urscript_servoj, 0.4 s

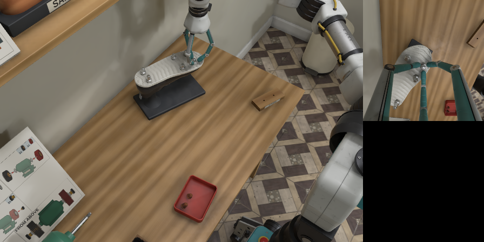R joints 105 41 -94 74 -83 96 51, 630 -216 185, 0 0 -100, -95 31 0, 20, tips 0 -16 199, 14 8 199, -14 8 199. Torso joints 298. Base. Camera 113 537 1071, 35 -47 -81, -78 -63 3
servoj([1.8393, 0.7220, -1.6367, 1.2977, -1.4566, 1.6686, 0.8892])
rq_move(226)
set_thumb([0.000, -0.016, 0.199])
set_index([0.014, 0.008, 0.199])
set_middle([-0.014, 0.008, 0.199])
set_torso([0.298])
set_base([0.000, 0.000, 0.0000])

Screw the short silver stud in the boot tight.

servoj([1.8155, 0.7209, -1.5990, 1.2943, -1.4797, 1.6860, -0.0470])
set_middle([-0.014, 0.007, 0.200])
